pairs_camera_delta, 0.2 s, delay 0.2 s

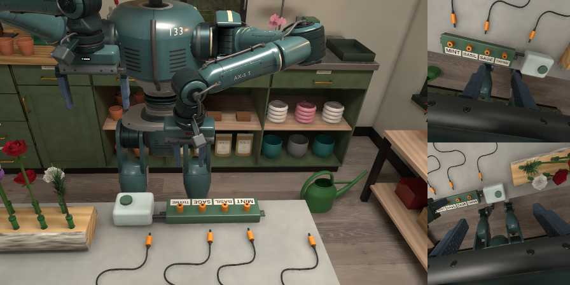R -252 -87 703, -4 83 56, -100 0 -7, 110. L -59 46 790, -4 76 65, -100 0 -7, 44. Base. Camera 1562, 4 -83 -56

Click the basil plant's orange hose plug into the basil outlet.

R: position x=+0 y=+0 z=+0 rotation rx=+0.0 ry=+0.0 rz=+0.0 | L: position x=-56 y=+86 z=+18 rotation rx=+3.1 ry=+0.2 rz=+0.9 | base forward=+0 left=+0 turn_left=+0.0
